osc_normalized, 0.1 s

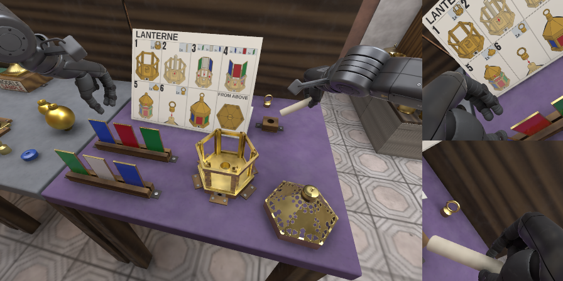R 717 -212 124, 30 -17 -94, 94 19 27, 7, tips 15 31 124, 16 62 126, 6 45 63, -10 43 56, -22 42 50. L 571 326 177, 0 0 -100, -99 14 0, 19, tips 15 -29 125, 24 -64 126, 6 -64 125, -10 -40 66, -21 -39 60. Base. Head 6 32. Camera 190 11 451, 71 10 -70, 11 -99 -2

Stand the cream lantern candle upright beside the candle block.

[0.006, -0.002, 0.017, -0.099, -0.023, 0.034, 1.00, 0.000, 0.000, 0.000, 0.000, 0.000, 0.000, 0.000, 0.000, 0.000, 0.000, 0.000, 0.000, 0.000, 0.000, 0.000, 0.000, 0.000, 0.000, 0.000, 0.000, 0.000, 0.60, 0.000, 0.000, 0.000, 0.000, 0.000, 0.000, 0.000, 0.000, 0.000, 0.000, 0.000, 0.000, 0.000, 0.000, 0.000, 0.000, 0.000, 0.000, 0.000, 0.000]
